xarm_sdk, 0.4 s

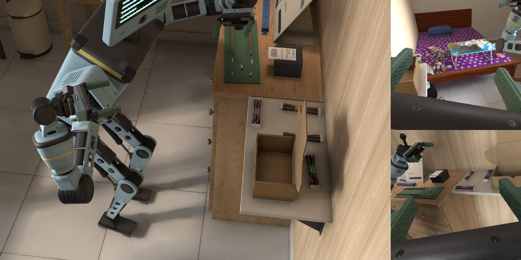R 230 -367 314, 75 65 -7, 65 -76 -6, 110. L 496 74 302, -3 -100 -7, -96 4 -28, 110. Base. Camera 820 -1397 1417, -20 65 -74, 95 30 1
right.set_servo_cartesian([229.6, -367.2, 313.7, -141.7, -84.8, 2.4])
right.set_gripper_position(850)
left.set_servo_cartesian([496.3, 74.4, 302.1, -104.0, -73.4, -168.0])
left.set_gripper_position(850)
base.move(0.0, 0.0, 0.0)

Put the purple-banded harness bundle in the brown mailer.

left.set_servo_cartesian([496.4, 74.4, 302.6, -104.0, -73.4, -168.0])
base.move(4.3, -8.3, 0.2)
